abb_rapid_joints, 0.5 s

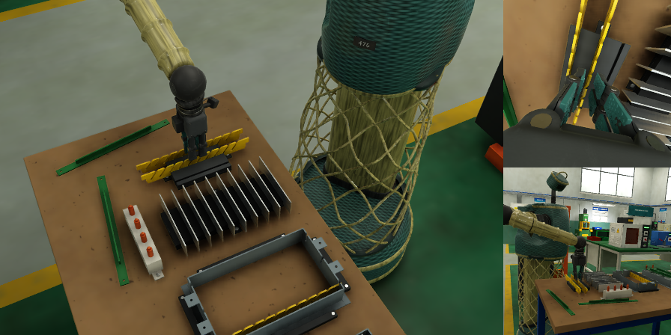R joints 107 66 57 127 85 72 -85, 570 -315 71, 1 0 -100, 58 81 0, 18. Torso joints 702. Base. Camera 1397 291 1166, -58 -30 -76, -46 89 0
MoveAbsJ [107.5,66.3,56.8,126.5,85.1,72.1,-85.3], vmax, fine, tool0;
g_MoveTo 18.5;
Set_torso [702.3];
Set_base [0.0,0.0,0.0];

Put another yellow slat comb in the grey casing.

MoveAbsJ [107.5,66.0,56.8,126.5,85.1,72.0,-85.1], vmax, fine, tool0;
Set_base [0.1,0.0,0.0];
